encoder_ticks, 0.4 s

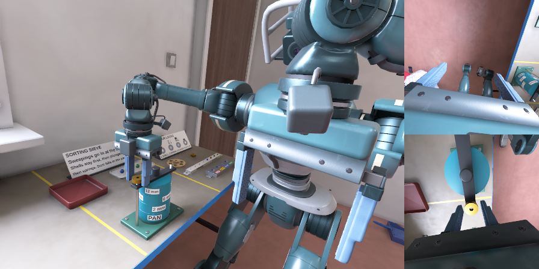R joints 100 55 -96 113 -83 90 -139, 416 -227 161, 0 0 -100, -28 96 0, 40. L joints 116 36 -95 94 -68 99 -121, 457 151 291, 0 0 -100, 0 -100 0, 110. Torso joints 309. Base. Camera 685 210 439, -72 -63 -28, -67 73 10
3187,2675,961,3338,1100,3074,472,40,3366,2454,965,3114,1270,3169,668,110,309,0,0,2048

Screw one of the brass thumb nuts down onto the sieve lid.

3184,2675,965,3337,1099,3077,405,40,3366,2454,965,3114,1270,3169,668,110,309,0,0,2048
